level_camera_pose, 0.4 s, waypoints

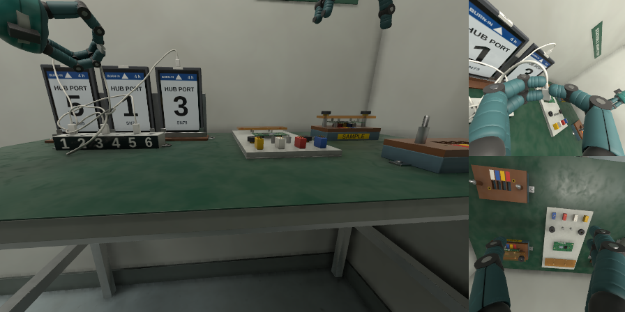R 231 -171 391, 0 100 0, -97 0 -24, 126, tips 0 -75 146, 12 74 147, -12 74 147. L -277 -128 420, 54 6 84, 60 -72 -34, 4, tips 0 11 127, 12 -9 130, -12 -12 130. Base. Camera 101, 0 26 97, 100 0 0
R558457348500600500403500476126t500500500i500500500m500500500 L431468355554506584560428466004t500500500i500500500m500500500 B500500500

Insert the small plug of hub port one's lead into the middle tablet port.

L423459372522495597583448479000t500480486i500519488m500520488
